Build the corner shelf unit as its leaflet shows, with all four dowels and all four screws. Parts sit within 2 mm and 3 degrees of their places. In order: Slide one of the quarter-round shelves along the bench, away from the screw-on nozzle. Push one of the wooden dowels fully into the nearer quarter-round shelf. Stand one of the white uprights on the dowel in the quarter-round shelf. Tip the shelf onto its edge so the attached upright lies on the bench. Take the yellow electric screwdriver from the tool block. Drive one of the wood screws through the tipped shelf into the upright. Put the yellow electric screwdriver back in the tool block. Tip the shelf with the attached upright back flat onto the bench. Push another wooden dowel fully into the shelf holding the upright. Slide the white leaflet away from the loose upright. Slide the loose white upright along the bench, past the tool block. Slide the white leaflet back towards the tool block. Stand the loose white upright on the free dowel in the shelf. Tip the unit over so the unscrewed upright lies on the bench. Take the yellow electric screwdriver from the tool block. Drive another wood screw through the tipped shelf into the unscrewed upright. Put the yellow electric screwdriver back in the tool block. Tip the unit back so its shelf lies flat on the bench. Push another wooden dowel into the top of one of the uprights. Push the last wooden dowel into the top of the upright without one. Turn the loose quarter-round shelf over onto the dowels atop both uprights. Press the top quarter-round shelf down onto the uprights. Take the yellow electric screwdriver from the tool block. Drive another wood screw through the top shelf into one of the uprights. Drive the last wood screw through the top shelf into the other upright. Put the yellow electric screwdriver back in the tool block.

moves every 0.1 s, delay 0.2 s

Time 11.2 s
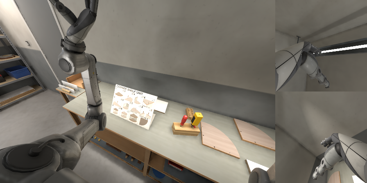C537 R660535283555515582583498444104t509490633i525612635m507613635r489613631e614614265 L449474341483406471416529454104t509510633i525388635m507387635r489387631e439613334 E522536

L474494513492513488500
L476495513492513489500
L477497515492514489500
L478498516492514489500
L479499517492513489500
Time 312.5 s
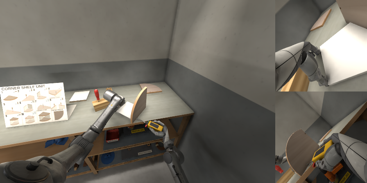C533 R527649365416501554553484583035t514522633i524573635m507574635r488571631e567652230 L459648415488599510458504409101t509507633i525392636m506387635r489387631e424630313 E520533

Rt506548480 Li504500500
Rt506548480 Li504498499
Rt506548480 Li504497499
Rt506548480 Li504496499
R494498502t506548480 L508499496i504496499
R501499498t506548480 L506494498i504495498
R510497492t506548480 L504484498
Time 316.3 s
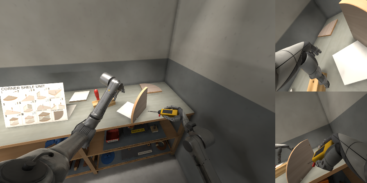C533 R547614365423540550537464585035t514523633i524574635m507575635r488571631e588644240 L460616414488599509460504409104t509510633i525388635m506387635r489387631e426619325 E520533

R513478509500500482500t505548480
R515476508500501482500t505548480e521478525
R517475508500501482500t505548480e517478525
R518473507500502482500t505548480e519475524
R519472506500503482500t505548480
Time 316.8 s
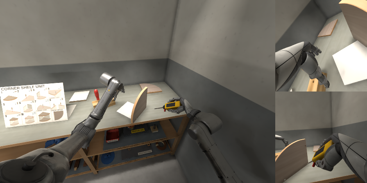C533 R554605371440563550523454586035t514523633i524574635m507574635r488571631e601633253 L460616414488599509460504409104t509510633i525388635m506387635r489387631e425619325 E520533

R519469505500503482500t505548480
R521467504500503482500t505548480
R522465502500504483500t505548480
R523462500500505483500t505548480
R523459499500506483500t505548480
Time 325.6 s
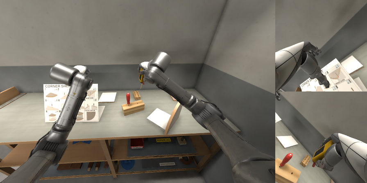C533 R506567404492592537462462584035t514523633i525574635m507574635r488571631e584585331 L416566389477585548507551414104t509510633i525388635m506387635r489387631e406608302 E493532

R486515518484501496500t505548480
R486523516486500497500t505548480
R488532514488500497500t505548480i497470488
R493539510492501498500t505548480
R497540504497501499500t505548480
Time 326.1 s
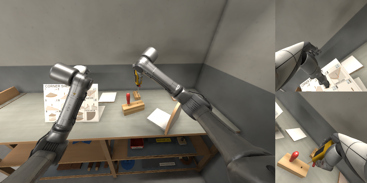C533 R498580413499600507461493592035t514523633i525574635m508575635r488571631e568576337 L417566389477585548507551414104t509510633i525388635m506387635r489387631e406608302 E493532

R500535500t505548480
R501525498t505548480
R501513498t506548480
Rt506548480
R500499498t506548480
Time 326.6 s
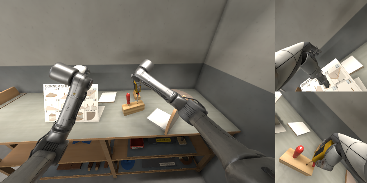C533 R497596414500600504462496592035t514523633i525574635m508575635r488571631e567584335 L417566388477585548507551414104t509510633i525388635m506387635r489387631e406608302 E493532

Rt506548480
Rt506548480
R501499499t506548480
R501501500t506548480
R501503500500499499500t506548480
R501504500t506548480
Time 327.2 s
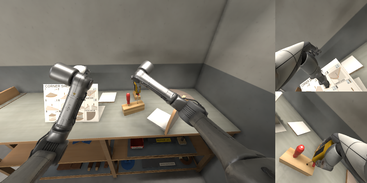C533 R497597414500600504462496592035t514523633i525574635m508575635r488571631e567585335 L417566389477585548507551414104t509510633i525388635m506387635r489387631e406608302 E493532

R500504499t506548480r501492497
R500504498t506548480
R501503498t506548480
R501502499t506548480r501493498
Rt506548480
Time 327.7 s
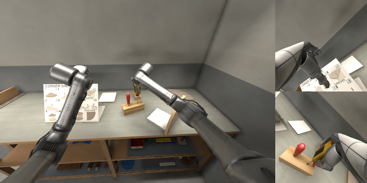C533 R497600414501600504461497592035t514523633i525574635m508575635r488571631e567586334 L417566389477585548507551414104t509510633i525388635m506387635r489387631e406608302 E493532

Rt506548480
Rt506547480r501492497
Rt506547480
R500501498t506548480
R501509498t506548480
R501517499t506548480
R501522499t506548480
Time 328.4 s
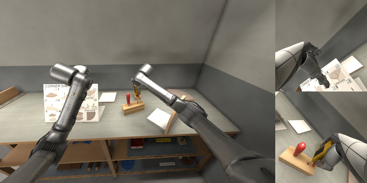C533 R497602415501600504461497592035t514523633i525574635m508575635r488571631e567587334 L417566389477585548507551414104t509510633i525388635m506387635r489387631e406608302 E493532

R500523499t506548480e500510496
R500521498t506547480e501509496
R501514498t506548480
R500505498t506547480
Rt506548480r501493498
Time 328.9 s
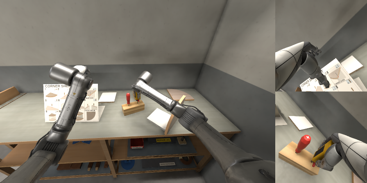C533 R498614415501600504461497592035t514523633i525574635m508575635r488571631e568593331 L417566389477585548507551414104t509510633i525388635m506387635r489387631e406608302 E493532

Rt506547480
Rt506547480
Rt506547480
Rt506547480
R500498498t506547480
Rt506547480r501492497
Rt506547480
Rt506547481
Rt507547481
R500499498t505540487i497476492m499487496r500494498
Rt502516497i499491498m499495499r500498499
Rt500499500i501500500m500500499r500501500
Ri501500500m501500500
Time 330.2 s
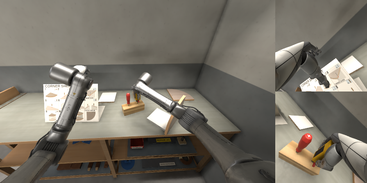C533 R497615415501600505461496592036t514523633i524574635m508575636r488571631e568594331 L417566389477585548507551414104t509510633i525388635m506387635r489387631e406608302 E493532

Rt500499500i500500499m501500500
Ri499500500m500501500r501501500
Rt500498499i499502499m500502499r501502500
Rt499496499i500506500m499506499r500509500
Rt499493500i500511500m499509499r500511500
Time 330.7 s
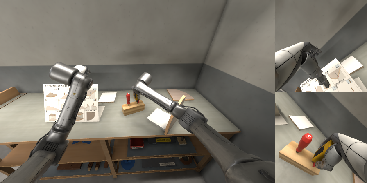C533 R497615415501600504461496592041t514520634i525577635m508577636r489574631e568594331 L417566389477585548507551414104t509510633i525388635m506387635r489387631e406608302 E493532

Rt499492501i500511501m499510500r500516500
Rt499492501i500511500m499510500r500513500
Rt499493500i500508500m499508500r500510500
Rt499496500i500505500
hold
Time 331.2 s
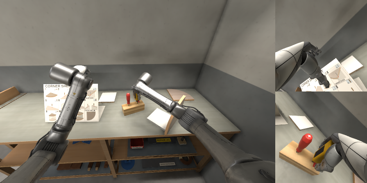C533 R497615415501600504461497592062t512511634i525589636m507589635r489590631e568594331 L417566389477585548507551414104t509510633i525388635m506387635r489387631e406608302 E493532

hold
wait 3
R501490499
R501479499
R500466498
R500457498
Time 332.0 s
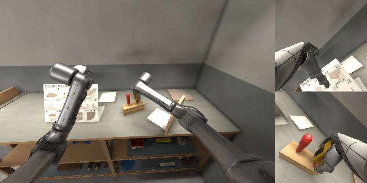C533 R497614415501600504461497592071t512507634i525594636m506594635r489595631e568593331 L417566389477585548507551414104t509510633i525388635m506387635r489387631e406608302 E493532

R501453499
R500452498501500500500
R498456493505498501500
R497462487510496503500
R500469483514495504500
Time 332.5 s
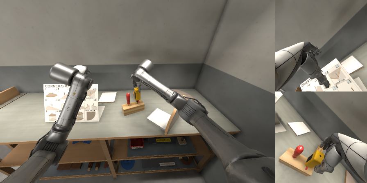C533 R497592414501600505461496592071t512507634i525594636m506594635r489595631e567582336 L417566389477585548507551414104t509510633i525388635m506387635r489387631e406608302 E493532

R505472480516496505500
R512472478516498505500e527511491
R519471478517499505500
R525471477517501505500
R528474478515502505500
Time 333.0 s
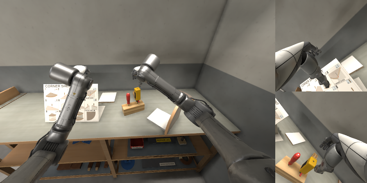C533 R498575407493595529456470585071t512507634i525594636m506594635r489595631e576584333 L417566389477585548507551414104t509510633i525388635m506387635r489387631e406608302 E493532

R524479482511503504500
R517486488508502503500
R508493494
hold
hold
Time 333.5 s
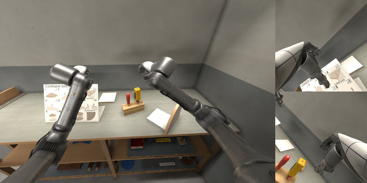C533 R510562398487584553463446575071t512507634i525594636m506594635r489595631e589590327 L416566389477585548507551414104t509510633i525388635m506387635r489387631e406609302 E493532

hold
hold
hold
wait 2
B496502498
B485508494
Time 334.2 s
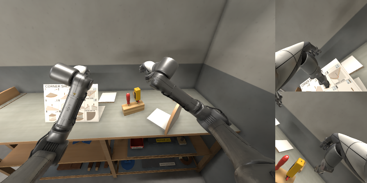C533 R510562398487584553462447576071t512507634i525594636m506594635r489595631e589590327 L416566389477585548507551414104t509510633i525388635m506387635r489387631e406609302 E493532

R500498497 B472516488
B462522483
B461523483
B468518486
B482510492
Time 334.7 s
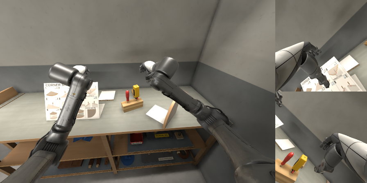C533 R510562397487584553462446576071t512507634i525594636m506594635r489595631e590590330 L416566388477584548507551414104t509510633i525388635m506387635r489387631e406608303 E493532

hold
hold
hold
hold
hold
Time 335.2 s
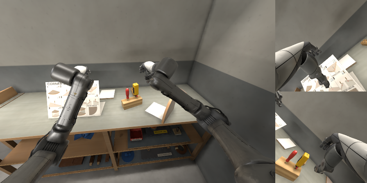C533 R510563399487584552462447576071t512507634i525594636m506594635r489595631e589590326 L416567389477585547507550414104t509510633i525388635m506387635r489387631e406608301 E493532

hold
hold
hold
hold
R501499498t500502500i500501500
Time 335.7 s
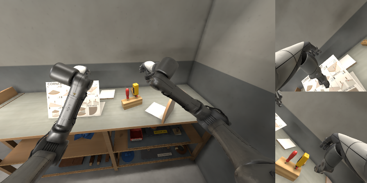C533 R511562398487584553462447576071t512507634i525594636m506594635r489595631e590590328 L416566389477585548507551414104t509510633i525388635m506387635r489387631e406609302 E493532

R507502495500499497500t501505500i500497499m500496500r500496500
R515508492499497493500t501509501i500494500m500493501r500493500
R524514490498495488500t502510500i500490500m500490500r500490500
R530517488497494485500t501504500i500494500m500495500r500495500
R533519486497494483500t500503500i500495500m500495500r500495500
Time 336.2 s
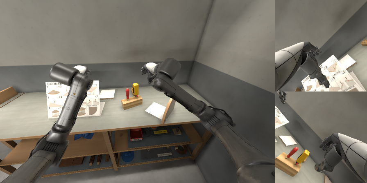C533 R515565396491585552457450575060t512513634i525590635m506589635r489590631e593590326 L417566389477585548507551414104t509510633i525388635m506387635r489387631e406609302 E493532

R533520485497493483500t500503500i500495500m500496500r500496500
R533520485496493483500
R533520485496493483500t500505500
R533520486496493483500t501517497i500491499m500495499
R533521486497494483500t500502500i500498500m500499500
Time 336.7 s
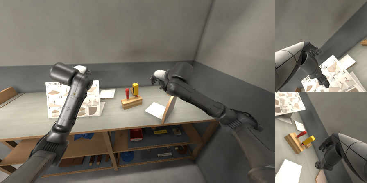C533 R533576390512587548435471570046t513520634i525581635m506581635r489583631e610586318 L416566389477585548507551414104t509510633i525388635m506387635r489387631e406609302 E493532

R534522487497494483500t499496500i500502500m500501500
R533524489497494484500
R529529498497495489500
R524533507498497493500
R517528510
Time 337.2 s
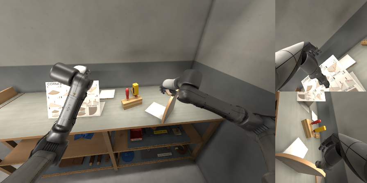C533 R552589384532583546422496562044t514521634i525581635m506581635r489582631e625580307 L416566389477585548507551414104t509510633i525388635m506387635r489387631e406609302 E493532

R509519508
R503509504
R500502501
R499499499
hold
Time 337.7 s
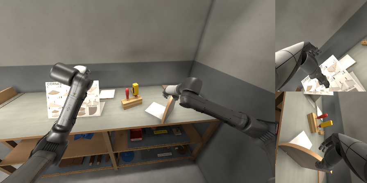C533 R559600388535582545421500561045t514520634i525581635m506581635r489582631e629584302 L416566389477585548507551414104t509510633i525388635m506387635r489387631e406609302 E493532

hold
hold
hold
R499498499
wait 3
R501505502
R503511505
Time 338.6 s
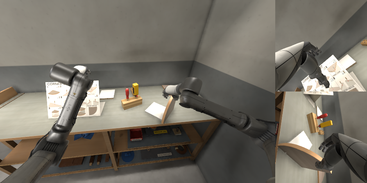C533 R558600388535582545421500561045t514520634i525581635m506581635r489582631e628584302 L416566389477585548507551414104t509510633i525388635m506387635r489387631e406609302 E493532

R506518508500500499500
R508521511
R509521512
R509519510
R507516508
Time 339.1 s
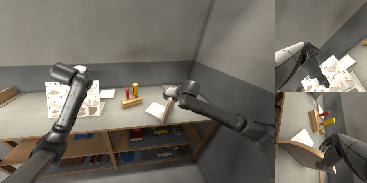C533 R561607392535582545421500561045t514520634i525581635m506581635r489582631e628587301 L416566389477585548507551414104t509510633i525388635m506387635r489387631e406609302 E493532

R505512506
R503507503
hold
hold
hold
